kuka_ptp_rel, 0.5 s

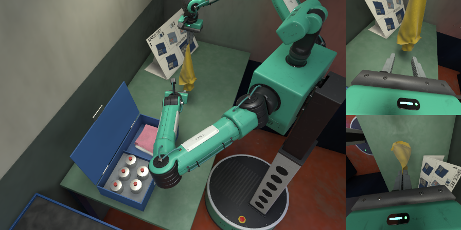R joints 130 8 -119 87 -49 77 -47, 567 21 1278, 1 -3 -100, 94 33 -1, 2. L joints 64 77 -83 131 -95 21 -13, 487 194 1096, 43 -75 -51, -86 -50 1, 45. Torso joints 761. Base. Camera -140 946 2135, 42 -46 -78, -75 -66 -1

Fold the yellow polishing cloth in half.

R: GRIP(0.0)
